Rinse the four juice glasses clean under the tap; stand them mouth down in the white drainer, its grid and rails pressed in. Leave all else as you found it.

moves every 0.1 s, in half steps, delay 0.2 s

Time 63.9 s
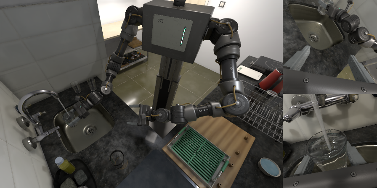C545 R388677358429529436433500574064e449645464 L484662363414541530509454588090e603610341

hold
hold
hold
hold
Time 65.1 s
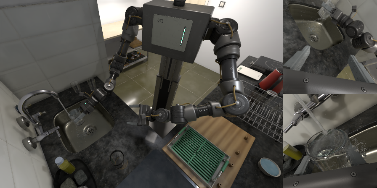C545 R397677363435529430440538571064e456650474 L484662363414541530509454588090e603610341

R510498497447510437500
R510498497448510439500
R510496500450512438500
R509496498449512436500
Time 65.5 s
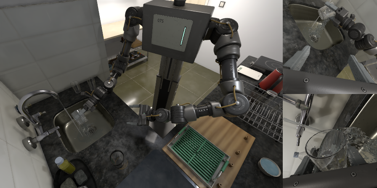C545 R401677364443528423470581551064e462652477 L484663363414541530509454588090e603610341

R509496498449512436500e536510490
R509498498447510437500e539508488
R507496500448510439500
R507496500452510441500
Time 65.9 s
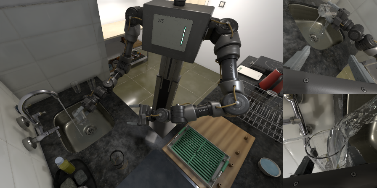C545 R403676363448522417518597515064e470654476 L484663363414541530509454588090e603610341

R506498498462508454500
R504498499474506469500
R502498499488504484500
hold
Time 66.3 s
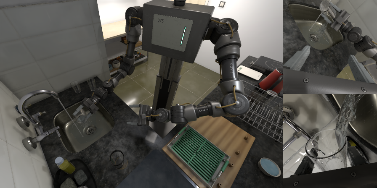C545 R404676363450515415551585485064e475655474 L484662363414541530509454588090e603610341

hold
hold
hold
hold
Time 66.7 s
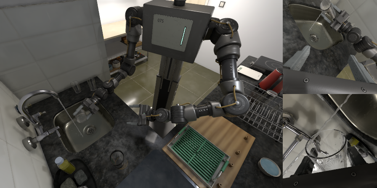C545 R404676363449515415555581481064e476655473 L484662363414541530509454588090e603610341

hold
hold
hold
R503498500500498500500
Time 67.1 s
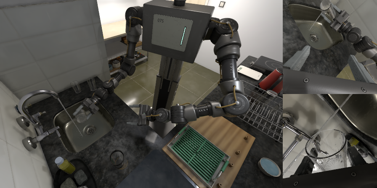C545 R404676363449515415555582482064e475655473 L484662363414541530509454588090e603610341

R518496501499494498500
R538494501499488496500
R574490501498478491500
R607486501498468491500
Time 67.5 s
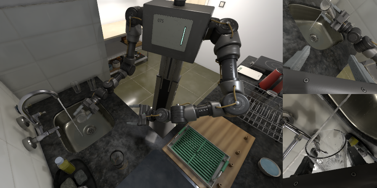C545 R405676363451515414555581482064e475655474 L484662363414541530509454588090e603610341

R630486502500462493500
R641486500499460498500
R642488502496460505500e517502542
R644492504494460512500e518502537
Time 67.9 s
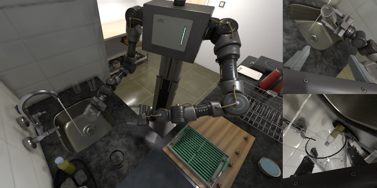C545 R424674363469517406562578493064e478656482 L484662363414541530509454588090e603610341

R640492502493462520500e517502529
R633492499491468524500
R614486494491476522500
R591480488495486514500
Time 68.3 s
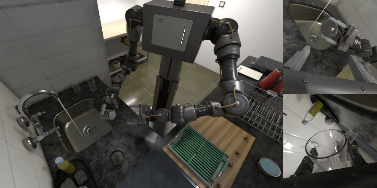C545 R452672363493513401556583507064e481656490 L484662363414541530509454588090e603610341

R568476483
R555476483498498501500
R542480486
R533484490 L500500500500500500460
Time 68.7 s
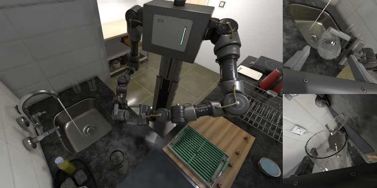C545 R471669361503510401546588510064e487656491 L484662363414541530509454588090e603610341

R521490494 L500500500500500500460
L500500500500500500460
R502498499 L500500500500500500460
L500500500500500500460
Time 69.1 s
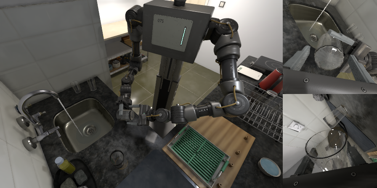C545 R478665359503509400546588510064e492657489 L484662363414541530509454588080e603610341

L500498503501500502460
L501498504500500500490
L500498503500502500490
L500498503500502500490
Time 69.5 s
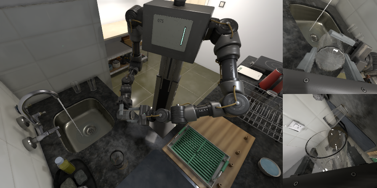C545 R478665359504509400545589510064e492657489 L484663363414541530508454588059e603610341

hold
hold
hold
hold
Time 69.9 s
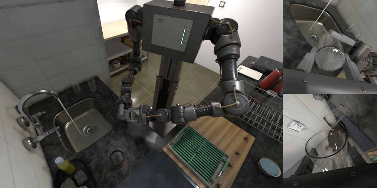C545 R478665359503509400546588509064e492657489 L484663363414542530508454588059e603610341

hold
R500500500500500500530
hold
hold
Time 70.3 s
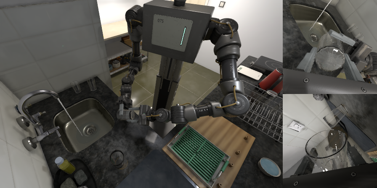C545 R478665359503509400546588509064e492657489 L484663363414542530508454588059e603610341

hold
hold
hold
hold
